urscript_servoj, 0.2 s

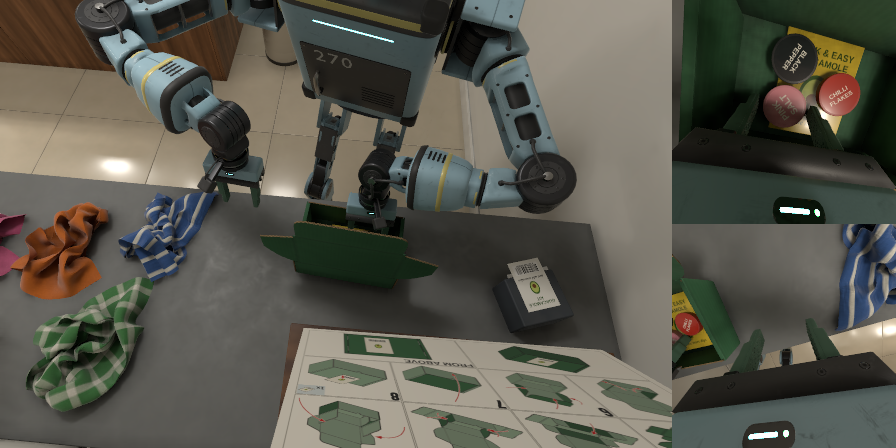R joints 112 38 -98 113 -98 80 -113, 460 -142 138, 15 2 -99, 16 -99 0, 59. L joints 96 38 -105 125 49 -83 104, 407 149 30, 33 7 -94, 18 -98 -1, 67. Torso joints 468. Base. Camera 806 186 896, -43 -12 -90, -34 94 3
servoj([1.9497, 0.6639, -1.7164, 1.9781, -1.7158, 1.3905, -1.9654]) # right
rq_move(117) # right
servoj([1.6824, 0.6554, -1.8336, 2.1805, 0.8629, -1.4459, 1.8204]) # left
rq_move(99) # left
set_torso([0.468])
set_base([0.000, 0.000, 0.0000])

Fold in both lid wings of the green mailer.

servoj([1.9399, 0.6469, -1.6515, 1.9016, -1.5944, 1.3854, -1.8603]) # right
rq_move(142) # right
servoj([1.7590, 0.6780, -1.7714, 2.2303, 0.9656, -1.4952, 1.7903]) # left
set_base([0.000, 0.000, 0.0001])
